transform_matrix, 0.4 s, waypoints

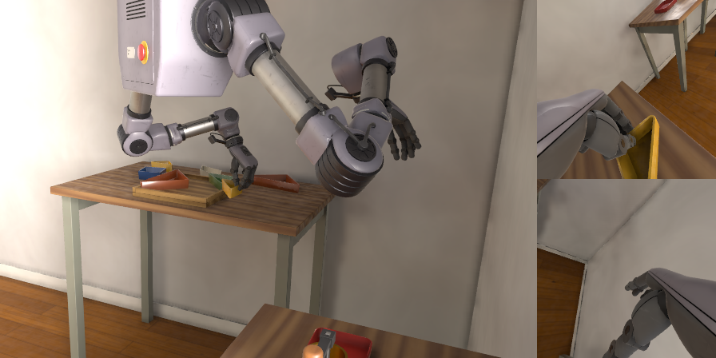R 392 -297 302, -4 -24 -97, 100 2 -5, 96, tips 15 -12 123, 26 105 124, 5 106 125, -16 106 122, -40 102 103. L 365 306 88, -6 13 -99, -41 90 14, 0, tips 15 -38 124, 21 -51 125, 5 -50 124, -12 -42 57, -27 -38 53. Base. Camera -429 -1041 489, 54 81 -23, 83 -55 5
right matrix: -0.033 0.999 -0.039 0.392 0.971 0.023 -0.236 -0.297 -0.235 -0.046 -0.971 0.302; gripper: 0.096; thumb: 0.015 -0.012 0.123; index: 0.026 0.105 0.124; middle: 0.005 0.106 0.125; ring: -0.016 0.106 0.122; little: -0.040 0.102 0.103
left matrix: -0.911 -0.407 -0.061 0.365 -0.412 0.902 0.127 0.306 0.003 0.141 -0.990 0.088; gripper: 0.000; thumb: 0.015 -0.038 0.124; index: 0.021 -0.051 0.125; middle: 0.005 -0.050 0.124; ring: -0.012 -0.042 0.057; little: -0.027 -0.038 0.053
base: 0.000 0.000 0.000

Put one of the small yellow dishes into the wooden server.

right matrix: -0.033 0.999 -0.039 0.391 0.971 0.023 -0.237 -0.297 -0.235 -0.046 -0.971 0.302
left matrix: -0.530 -0.839 -0.123 0.355 -0.848 0.525 0.073 0.350 0.003 0.143 -0.990 0.111; thumb: 0.020 -0.072 0.105; index: 0.019 -0.031 0.115; middle: 0.005 -0.034 0.114; ring: -0.012 -0.043 0.056; little: -0.027 -0.039 0.052
